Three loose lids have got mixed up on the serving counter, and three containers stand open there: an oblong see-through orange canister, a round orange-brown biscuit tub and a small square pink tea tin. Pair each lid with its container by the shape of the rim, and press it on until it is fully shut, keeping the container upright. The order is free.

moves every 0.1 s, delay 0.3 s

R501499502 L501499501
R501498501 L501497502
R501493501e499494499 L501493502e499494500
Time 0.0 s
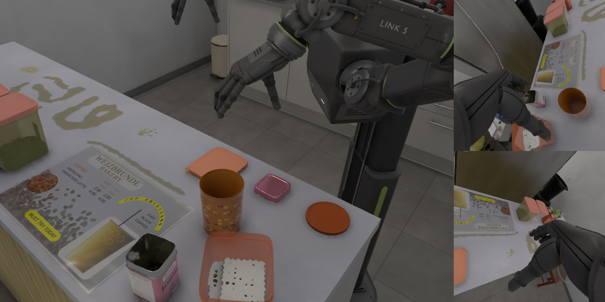C536 R481573487500600500400500491081t513490603i518589604m503590605r489590602l476588586e542536556 L509582394500600500600500509080t513510603i518411604m503410605r489410602l476412586e603561391

R502486501e500487499 L501486502e500487500
R502478502e500479499 L502478501e500479500
R502472502e500475499 L502471501e499475500
R501467502e499474499 L502467501e498472501
R501468502e499474498 L501468502e498472500
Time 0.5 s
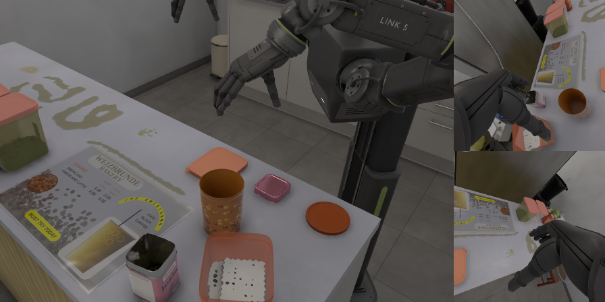C536 R481571487500600500400500491081t513490603i518589604m503590605r489590602l476588586e542532556 L509579394500600500600500509080t513510603i518411604m503410605r489410602l476412586e603557391

R501471501e499474499 L501470502e499473500
R501473501e499473499 L501472502e499473500
R501473501e499473499 L501472501e500473500
R502474502e500473499 L501474501e500473500
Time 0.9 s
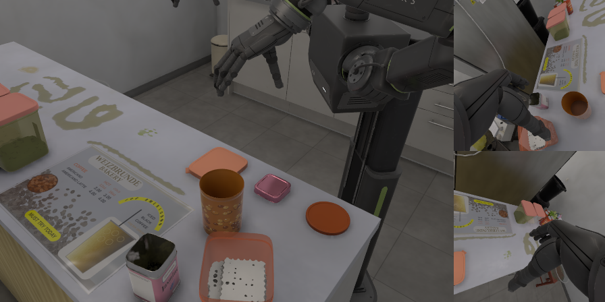C536 R481560488500600500400500491081t513490603i518589604m503590605r489590602l476588586e542523556 L509569394500600500600500509080t513510603i518411604m503410605r489410602l476412586e603548391

R502474502e500474499 L501474501e500474500
R502473502e500474499 L502474502e500474500
R501473502e499474499 L502473502e500474499
R501473502e499473499 L501472502e499474499
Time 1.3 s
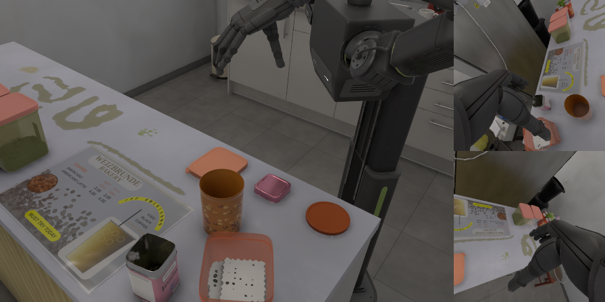C536 R481553487500600500400500491081t513490603i518589604m503590605r489590602l476588586e542517556 L509561394500600500600500509080t513510603i518411604m503410605r489410602l476412586e603541391

R501473501e499473499 L501472501e499473499
R501473501e499473499 L501472501e499473499
R501473501e499473499 L501473501e500473499
R502477502e499473500 L502477502e501474499
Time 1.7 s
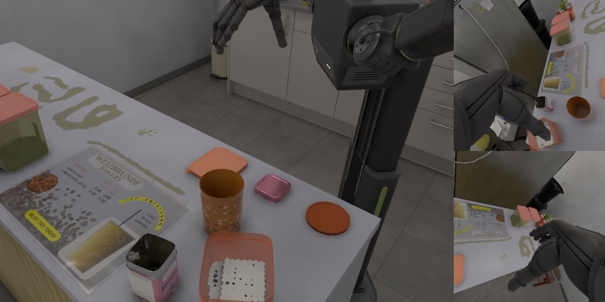C536 R481543487500600500400500491081t513490603i518589604m503590605r489590602l476588586e542506556 L509551394500600500600500509080t513510603i518411604m503410605r489410602l476412586e603530391

R502483502e499477500 L502483502e501479499
R502490502 L502490502
hold
hold
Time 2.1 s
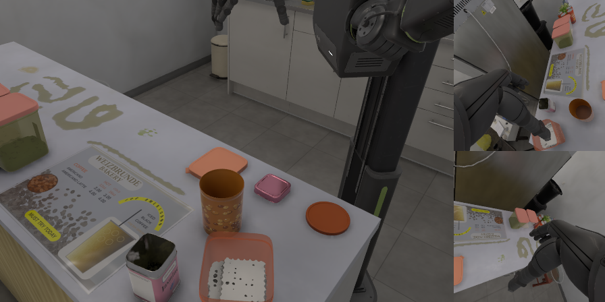C536 R481535487500600500400500491081t513490603i518589604m503590605r489590602l476588586e542497556 L509543394500600500600500509080t513510603i518411604m503410605r489410602l476412586e603521391

hold
hold
Lt500503499i500496498m500498499
Lt500510495i500489494m500493496r500496498l500498499
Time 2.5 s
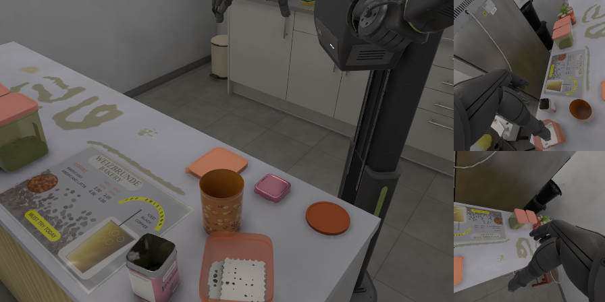C536 R481533487500600500400500491081t513490603i518589604m503590605r489590602l476588586e542495556 L509541394500600500600500509080t513510603i518411604m503410605r489410602l476412586e603520391

Lt498515491i500485491m500486491r500490494l500494496
R501499502 Lt500517488i500482488m500484490r500483489l498487490
Lt500511490i500487489m500489492r500487491l498486488
Lt500506494i500491492m500492493
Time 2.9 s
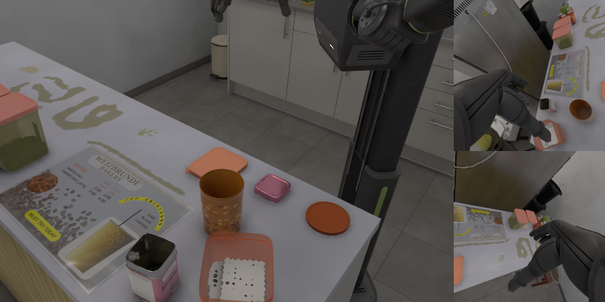C536 R481533487500600500400500491081t513490603i518589604m503590605r489590602l476588586e542495556 L509541394500600500600500509080t513517601i518406602m503406603r489408601l476411585e603520391

Li500495494r500494495
Lt501501499i500498497l500496496
hold
L500501502500501500500
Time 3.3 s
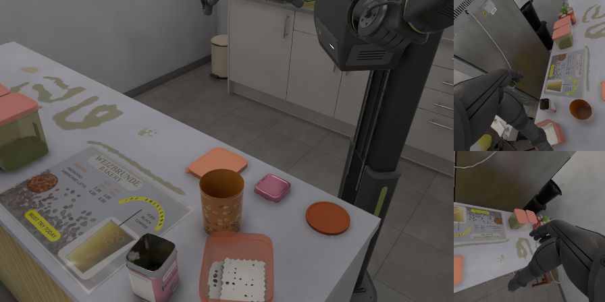C536 R481533487500600500400500491081t513490603i518589604m503590605r489590602l476588586e542495556 L509541394500600500600500509080t512530590i518391592m503391592r489393591l474397573e603520391

L497508504500504499500
L492519507500508497500e487511489
L487532511500513496500e480519483
L484545514500517495500e474529477
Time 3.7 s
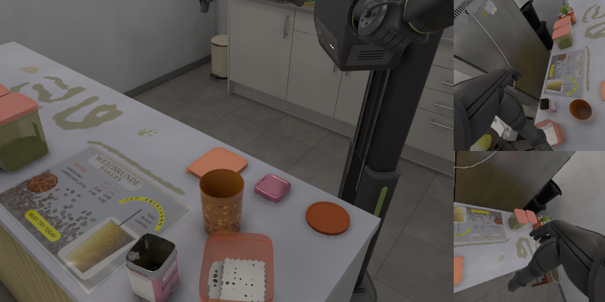C536 R481533487500600500400500491081t513490603i518589604m503590605r489590602l476588586e542495556 L509541394500600500600500509080t513531589i518390590m503390591r489389588l474396571e603520391

L482556518502522495500e470540474
L484566522503525495500e468551472
L487574526505527497500e469563473
L492580529506528499500e474575476
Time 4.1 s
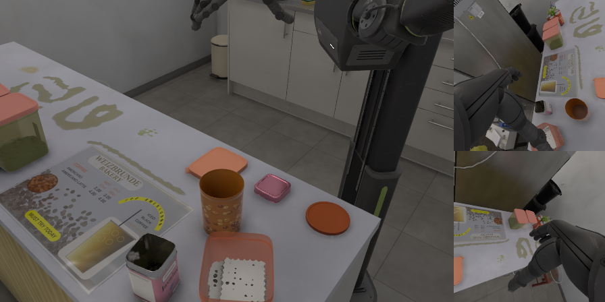C536 R481533488500600500400500491081t513490603i518589604m503590605r489590602l476588586e542495556 L505550397504600500600496496080t513531589i518390590m503390591r489389588l475396571e598525386

L499584530508528501500e480586482
L506585530510526504500e491593490
L514585528511522506500e504599500
L522583525511518508500e520601511
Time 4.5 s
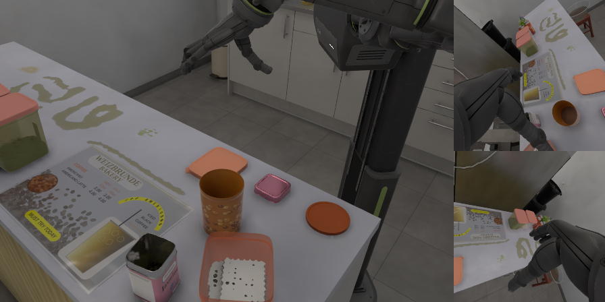C536 R481533487500600500400500491081t513490603i518589604m503590605r489590602l476588586e542495556 L500574405510600502594492466080t513531589i518390590m503390590r489389588l475396571e588544377

L530580521510512510500e536597523
L538575516509507510500
L545570510506501510500
L552565504503496508500e569562554
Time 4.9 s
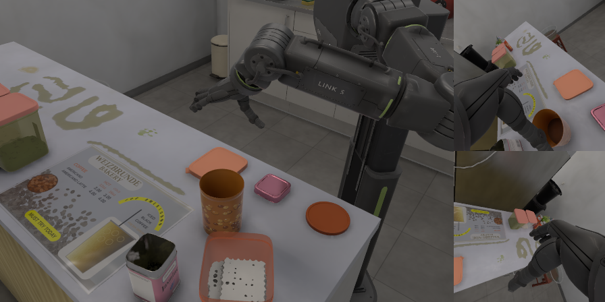C536 R481533487500600500400500491081t513490603i518589604m503590605r489590602l476588586e542495556 L503606415505599513580504440080t513531589i518390590m503390590r489389588l475396571e590585377

L557559498499493506500e573548561
L562553494496490503500e573532565
L565546491493489501500e570517566
L567539489491488498500e564504565
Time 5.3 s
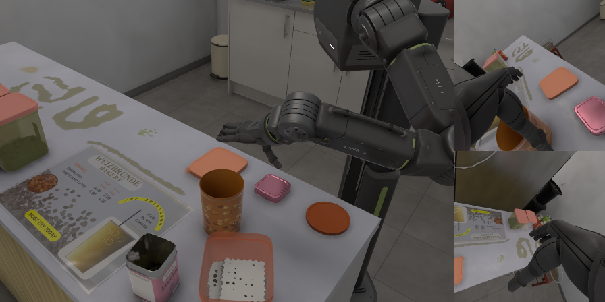C536 R481533487500600500400500491081t513490603i518589604m503590605r489590602l476588586e542495556 L517630418493598520578518440080t513531589i518390590m503390591r489389588l475396571e612608394

L566531489490489496500e556495561
L562524490490490494500e547489555
L555518491490491494500e537486547
L545512493491493494500e527487538
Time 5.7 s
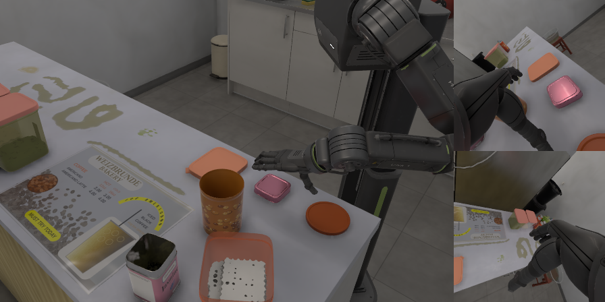C536 R481533488500600500400500491081t513490603i518589604m503590605r489590602l476588586e542495556 L539645414489599511585515449080t513531589i518390590m503390590r489389588l475396571e635612417

L534508495493495495500e519488527
L521504498496497496500e511493516
Le505497507
hold
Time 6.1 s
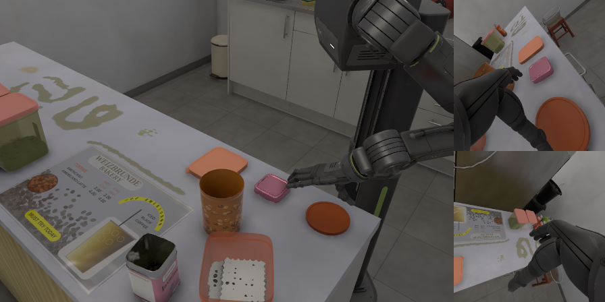C536 R481533488500600500400500491081t513490603i518589604m503590605r489590602l476588586e542495556 L557652411495600500590504457080t513531589i518390590m503390591r489389588l475396571e646608431

L501500501
hold
hold
hold
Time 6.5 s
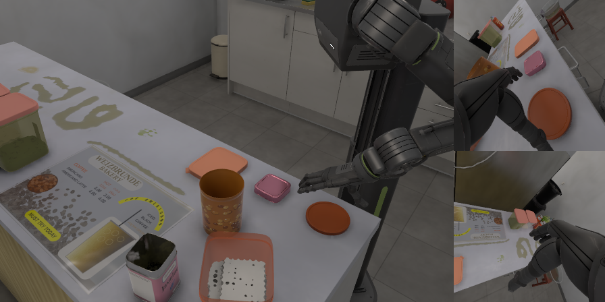C536 R481533487500600500400500491081t513490603i518589604m503590605r489590602l476588586e542495556 L560652410498600497591501458080t513531589i518390590m503390590r489389588l475396571e647607433

hold
hold
L501499502
hold
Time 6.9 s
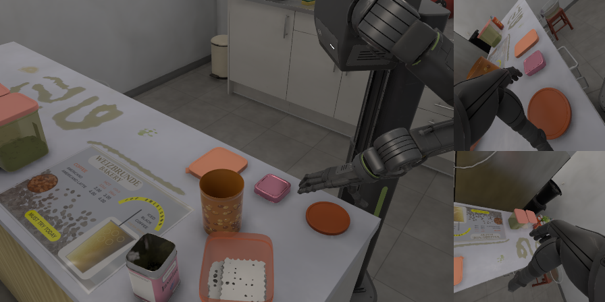C536 R481533487500600500400500491081t513490603i518589604m503590605r489590602l476588586e542495556 L561652410498600497591501458080t513531589i518390590m503390590r489389588l475396571e647607433

hold
L501499502
hold
hold
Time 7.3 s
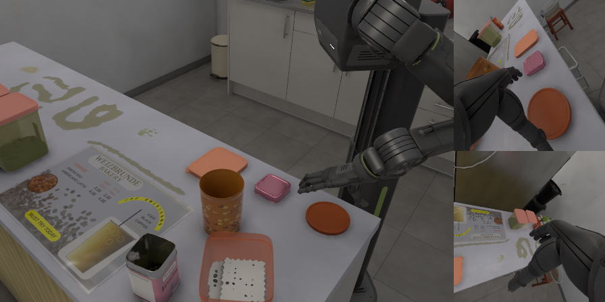C536 R481533487500600500400500491081t513490603i518589604m503590605r489590602l476588586e542495556 L561652410498600497591501458080t513531589i518390590m503390590r489389588l475396571e647607433

L500500501i500500501m500500501r500501501l500500501
L499508501t500496504i500505504m500505504r500505504l501504505
L499516501r500506504
L498525500t500496504i500506505m500505504r500506504
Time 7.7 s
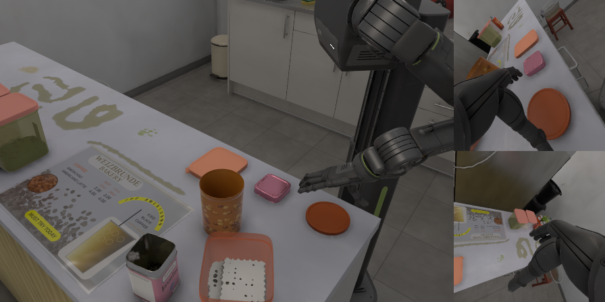C536 R481533487500600500400500491081t513490603i518589604m503590605r489590602l476588586e542495556 L561652411498600497591501458080t513531589i518390590m503390591r489389588l475396571e647607433

L498528500i500503503m500503503
L499527500t500498502
L500524501m501500500
L501519501t500497502i500504502m500502501
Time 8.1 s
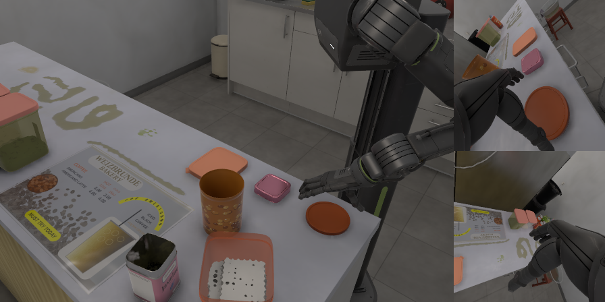C536 R481533487500600500400500491081t513490603i518589604m503590605r489590602l476588586e542495556 L560657410498600498591501458080t513527593i518395594m503394595r489395592l475400575e646608434

L501514502t500499500i500501500m500501500
L501509502i500499499
hold
Lm500499500
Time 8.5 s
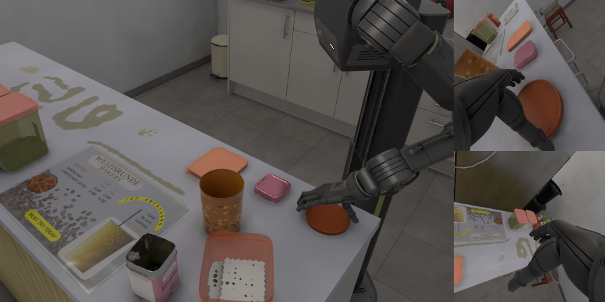C536 R481533487500600500400500491081t513490603i518589604m503590605r489590602l476588586e542495556 L560666410498600498591501458080t513524596i517399597m504396596r489396593l476400576e644611435

Lt500499501i500502502m500502502r500501502l501503503
Lt500497502i500505503m500504503r500504503l501505504
Lt500497503i500506504m500505504r500504503l501505504
Lt500496503i500506504m500506504r500506504l500504503
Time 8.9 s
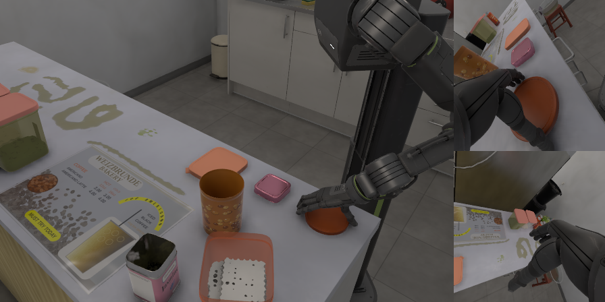C536 R481533487500600500400500491081t513490603i518589604m503590605r489590602l476588586e542495556 L560668410498600497591501458080t513525595i518397595m503397596r489396593l476400576e644612435

Lm500506504
Lt500496502m500507503
Lt500495502
Lt500491504i500506503
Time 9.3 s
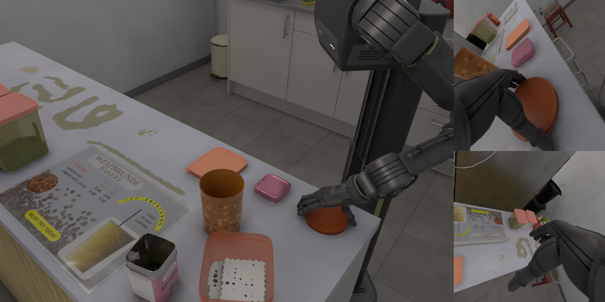C536 R481533488500600500400500491081t513490603i518589604m503590605r489590602l476588586e542495556 L560667411497600498591502458080t513523597i517402599m503397599r490402597l476406581e644612435

Lt501477507i500516505m500510502r500505503l500504503
Lt502462507i500524506m500515503
Lt502466507i500522506m500512503
Lt502469506r500506502l500502502
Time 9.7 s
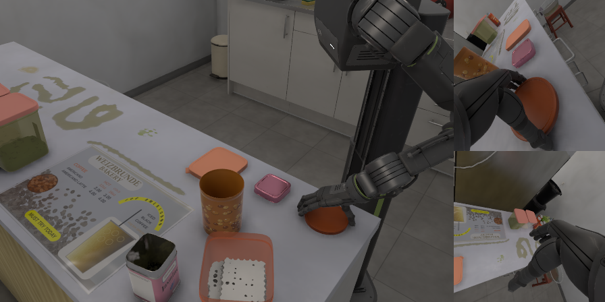C536 R481533488500600500400500491081t513490603i518589604m503590605r489590602l476588586e542495556 L560667411497600498591502458080t513521598i517402600m503398599r490403599l476407581e644612435

L501503500t502471506i499519505m500507502r500507502
Lt501473506i499518505
Lt500478505i499515504m500505502r500504501
Lt500483505i499512504m500504502
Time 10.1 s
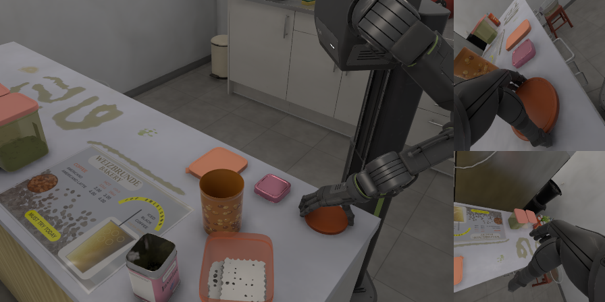C536 R481533488500600500400500491081t513490603i518589604m503590605r489590602l476588586e542495556 L560667411497600497591502458080t513517599i518405601m503403600r489407601l476410584e644611435

Lt500486504i500510503m500503501r501503501
L501498500t500490503i500509503m500502501r501503501
L500489500t500493502i500508503r501502501
L498477498t499495501
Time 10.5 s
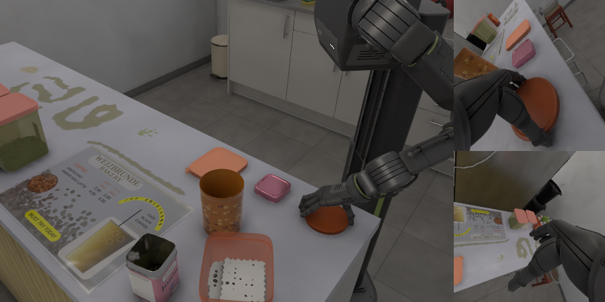C536 R481533488500600500400500491081t513490603i518589604m503590605r489590602l476588586e542495556 L560667411497600497591501458080t513518600i517404601m503403600r489408601l476412585e644611435

L494465497t498497501i499507503m501501501r500504501e500494488
L487456493499501499500t498498500e495496478
L479450488
L473446484499500498500t498499500i500506502r501502500e483490449
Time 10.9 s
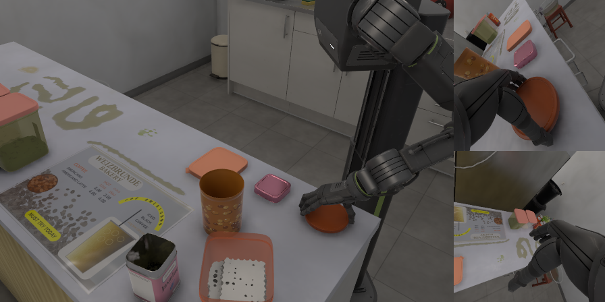C536 R481533487500600500400500491081t513490603i518589604m503590605r489590602l476588586e542495556 L560664410498600497591501458080t514517600i518403600m503403600r490407601l476412585e645611434

L469445481499500498500i500505502r501501500e479483439
L464446482499500498500t499499500i500504502r501500500e472479435
L459450483499500498500e465471431
L452457486499500498500m499500500e456471433
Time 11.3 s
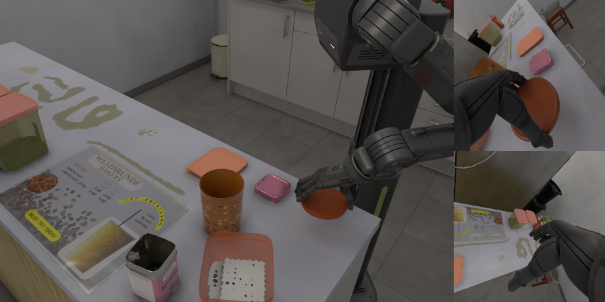C536 R481533488500600500400500491081t513490603i518589604m503590605r489590602l476588586e542495556 L553646405500600496591499458080t513519599i517404601m504403601r489408601l476412585e640607419

L445466489498500497500i500506503e446471436
L439477493498500497500t499497501i500507502m500501500r500502501e438474444
L435487496498500497500m500502500e433468450
L433494502498500497500i499506502e431461456
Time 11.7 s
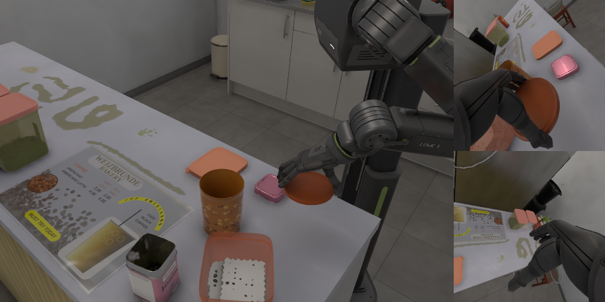C536 R481533487500600500400500491081t513490603i518589604m503590605r489590602l476588586e542495556 L539630399503600495590496458080t513519599i518404601m504403601r490407601l476412585e627598396

L433498508497500497500i499507502r500503501e427453463
L437499516497500497500t499494502i499508503e425438470
L444501524497499498500t499495502e424417480
L456504525498499498500m500502501e431415491
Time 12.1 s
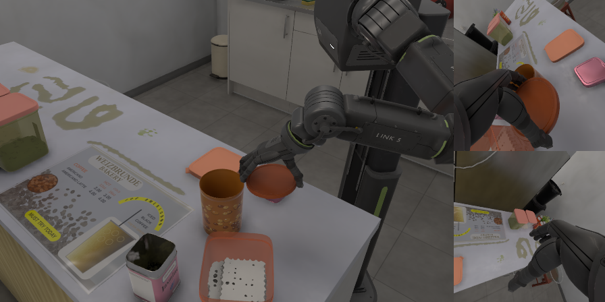C536 R481533487500600500400500491081t513490603i518589604m503590605r489590602l476588586e542495556 L520626398507600494590491457080t513518599i518404600m504403601r490407601l476412585e610590383

L470510521e445433501
L483511515t499496502i500507503r501502501
L493509509t499497501i500506503
L499504504t499498500i500505502m501501500
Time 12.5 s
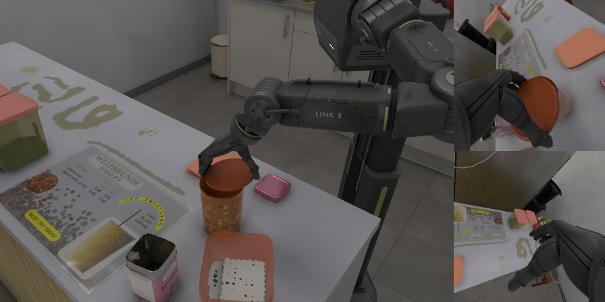C536 R480533487500600500400500491081t513490603i518589604m503590605r489590602l476588586e542495556 L498627404512599490590485458080t513518599i517404601m503404601r489407601l476412585e580560375

Lt499499500
Li499504501m501500500
Lt499500500i499503501m500499500r500501500
L501500502
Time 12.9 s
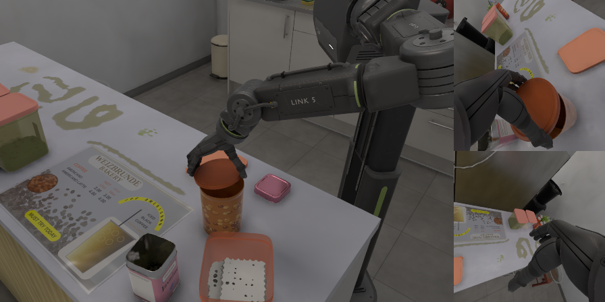C536 R481533487500600500400500491081t513490603i518589604m503590605r489590602l476588586e542495556 L495629407512599491590486458080t513519599i517404601m504404601r490408602l476412585e575555376

L502505501t500498501i500505502m499500500
L504509500501500501500
L505511499
L505509499
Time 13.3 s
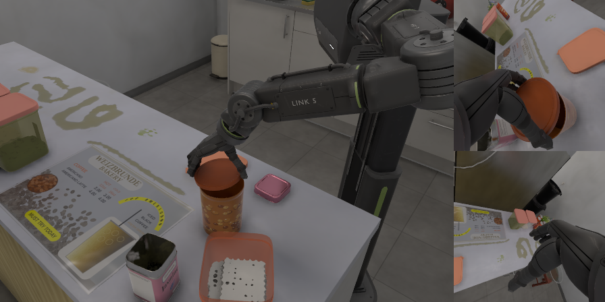C536 R481533488500600500400500491081t513490603i518589604m503590605r489590602l476588586e542495556 L495630407511599491590486458080t513519599i517404600m504403601r489407601l476412585e575555376

L505505499
L506502499
L505501500501500502500
L505501500502500504500
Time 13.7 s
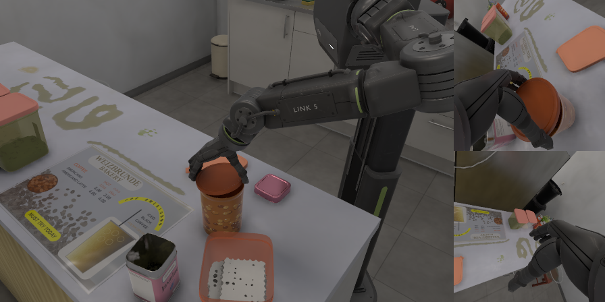C536 R481533487500600500400500491081t513490603i518589604m503590605r489590602l476588586e542495556 L496633406511599492590487458080t513520599i517405601m503403601r489407601l476412585e576557375

L504502500504500507500
L504502500504500509500
L503503500504500509500
L503502501504500508500
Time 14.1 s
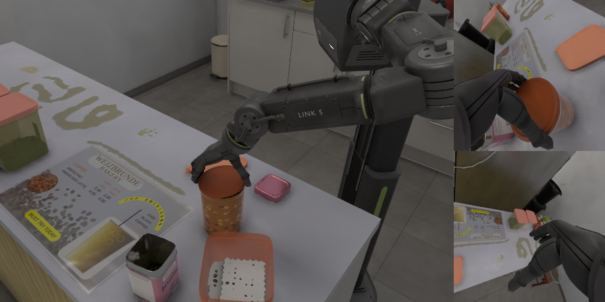C536 R481533488500600500400500491081t513490603i518589604m503590605r489590602l476588586e542495556 L497634406508599493590490458080t513520599i517405601m503403601r489407601l476412585e580561375

L502501501503500506500
L501500501501500503500
hold
hold
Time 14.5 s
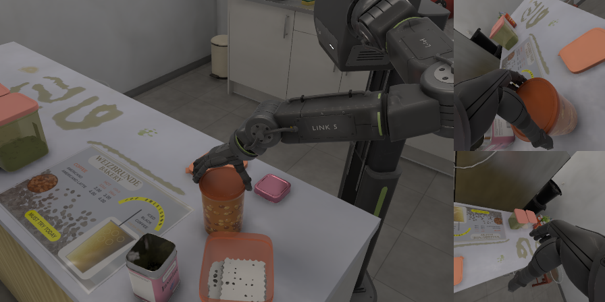C536 R481533487500600500400500491081t513490603i518589604m503590605r489590602l476588586e542495556 L497635406498600498591501458080t513520599i517405601m503403601r489407601l476412585e586568375

hold
hold
hold
hold
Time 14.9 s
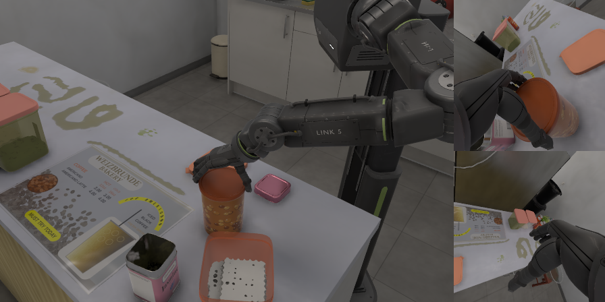C536 R481533488500600500400500491081t513490603i518589604m503590605r489590602l476588586e542495556 L497635406497600499591502458080t513520599i517405601m503403601r489407601l476412585e587569375

L503499501
hold
hold
hold
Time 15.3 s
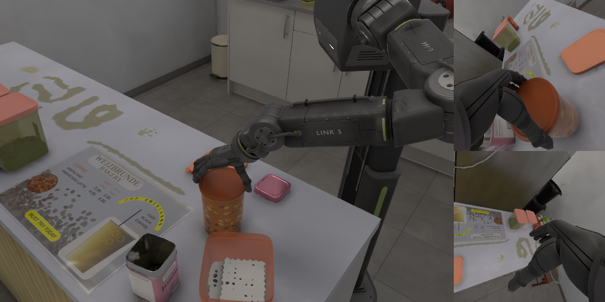C536 R481533487500600500400500491081t513490603i518589604m503590605r489590602l476588586e542495556 L497635406497600499591502458080t513520599i517405601m503403601r489407601l476412585e587569375

L501501502t499495502i499506503m500501500r501502501
L501502502t499481506i499514505m500505501r501504501
L501504501t501464507i499523506m500510502r501507502
L502506501t502455505i499528505m500512502
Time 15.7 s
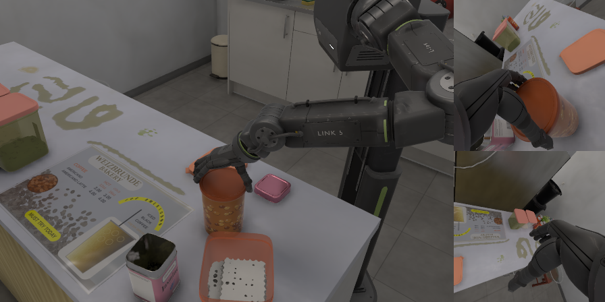C536 R481533487500600500400500491081t513490603i518589604m503590605r489590602l476588586e542495556 L498635406497600499591502458080t513520599i517405601m503403601r489407601l476412585e587569375

L502508501r501507502
L502509501t501452503i499531506m500514503r501507502l500502501
L501511501r501508502
L501511501t502450502i500530506r500508502
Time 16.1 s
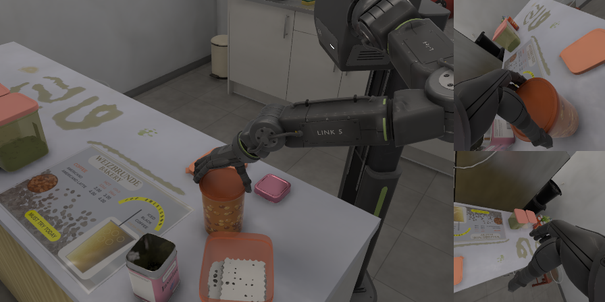C536 R481533488500600500400500491081t513490603i518589604m503590605r489590602l476588586e542495556 L498635406496600498591503458080t513518599i517405601m503405601r490408602l476412585e587569375

hold
L501511500t502454503i500530507r501508502
Lt502456503i500529507m500514503r501508502
Lt501459503i500527507m501513502r501507502
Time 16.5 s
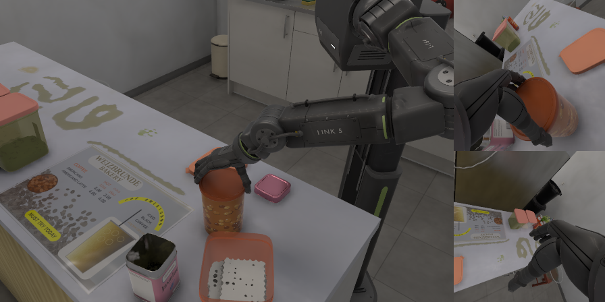C536 R482533488500600500400500491081t513490603i518589604m503590605r489590602l476588586e542495556 L498636406496600498591503458080t512516600i517404601m503404602r488408601l476414586e585567374

Lt501464504i500525507m501512502
Lt501469504i500523507m501511502r501506502
L501507500t500473505i501521507m500510503
L501500500t500474505i501520507r501506502
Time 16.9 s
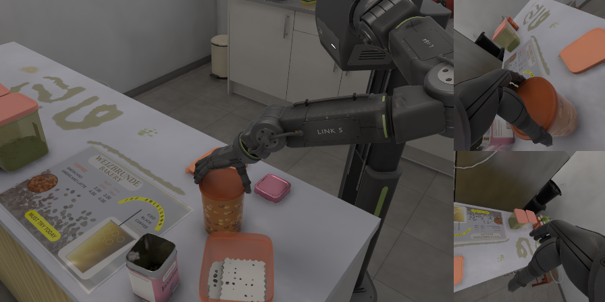C536 R482533488500600500400500491081t513490603i518589604m503590605r489590602l476588586e542495556 L498636406496600498590503458080t513516601i517402600m503403601r488407601l476414586e585567374

L500496501t500487503i500510504m500505501r501503501
Lt500501500i499500500m500501500r500501500
L501498501t499501499i499499499m500499499r500499499l500499499
Lt499502499i500499499m500499499r500498499l500498499
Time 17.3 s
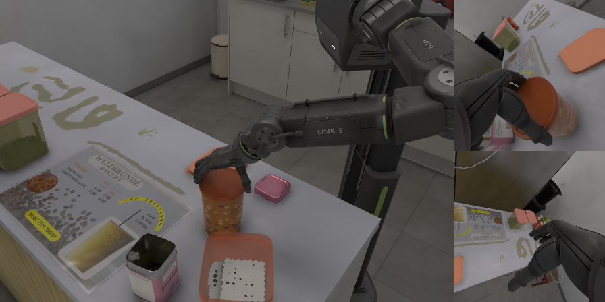C536 R481533488500600500400500491081t513490603i518589604m503590605r489590602l476588586e542496556 L498636406497600498591502458080t513516601i517402600m503403602r489407601l476414586e587569375

Lt499501499i500498499m500498498r500497499l500497498
Lt499502498i500497498m500497498r500497498l500497498
Lt499506495i500494495m500492494r500491493l500493495
Lt499509494i501492493m500491493r501492493l499490492
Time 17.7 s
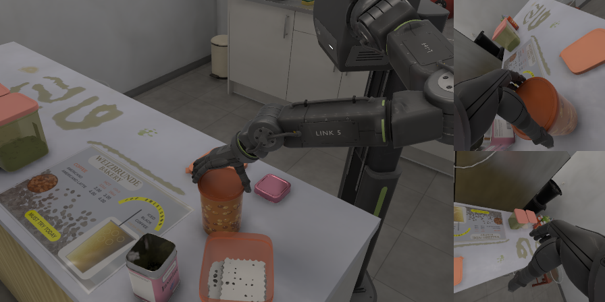C536 R480533487500600500400500491081t513490603i518589604m503590605r489590602l476588586e542495556 L497635406497600499591502458080t513519600i516401599m503401601r488405600l476413586e587569375

Lt498506495i501492493m500494495r501492494
Lt500503497i501495495m500499499l500495496
Li501497497l500496496
Li501498497r500499499l499496496
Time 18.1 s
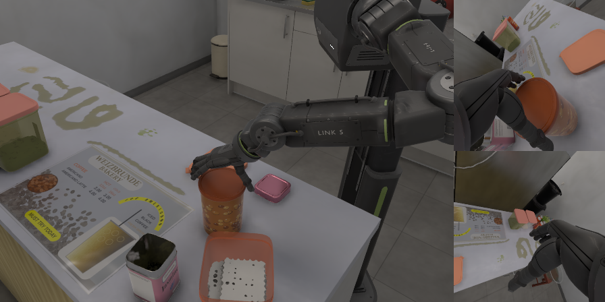C536 R481533487500600500400500491081t513490603i518589604m503590605r489590602l476588586e542495556 L498635406497600499591502458080t512526594i517395596m503393594r489396594l476404579e587570375

Li500498497l499497497
Li500498497
Li500498497l500499499
Li500497497
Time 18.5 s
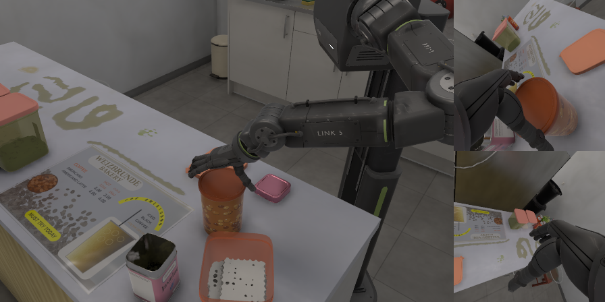C536 R481533487500600500400500491081t513490603i518589604m503590605r489590602l476588586e542495556 L498635406497600499591502458080t512528593i518394595m503393594r489393591l475399575e587570375

Li500497497
Li500497497
Li501497497
Li501497497
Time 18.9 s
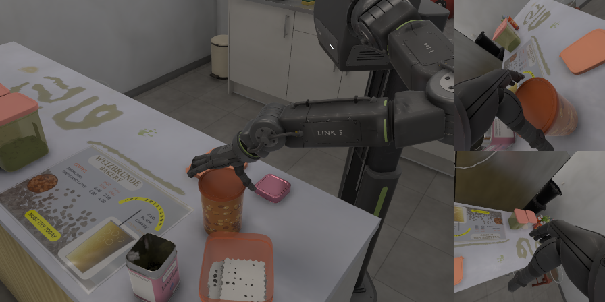C536 R481533487500600500400500491081t513490603i518589604m503590605r489590602l476588586e542495556 L498635406497600499591502458080t512528593i517394595m503393594r489393591l475398573e587570375

Li500497497
Li500498497
Li500498497
Li500498497
